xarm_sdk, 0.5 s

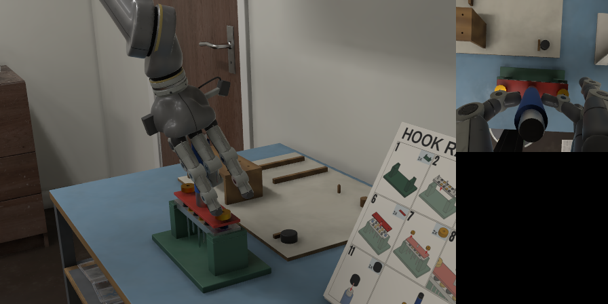R 486 -199 150, 28 -1 -96, -8 -100 -1, 34, tips 0 -31 157, 30 99 175, 0 27 160, -30 98 175. Base. Camera -24 -1138 540, 49 82 -31, 85 -53 -5
arm.set_servo_cartesian([486.0, -199.0, 150.1, -179.2, -16.3, -4.8])
arm.set_gripper_position(191)
arm.move_thumb(0.0, -30.9, 157.3)
arm.move_index(30.3, 98.8, 175.1)
arm.move_middle(0.0, 26.6, 159.9)
arm.move_ring(-30.3, 98.4, 175.3)
base.move(0.0, 0.0, 0.0)

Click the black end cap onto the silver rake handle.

arm.set_servo_cartesian([489.6, -199.7, 151.6, -179.2, -16.3, -4.8])
arm.set_gripper_position(235)
arm.move_thumb(0.0, -34.1, 157.4)
arm.move_index(30.3, 122.9, 158.4)
arm.move_middle(0.0, 31.6, 159.9)
arm.move_ring(-30.3, 123.6, 158.4)
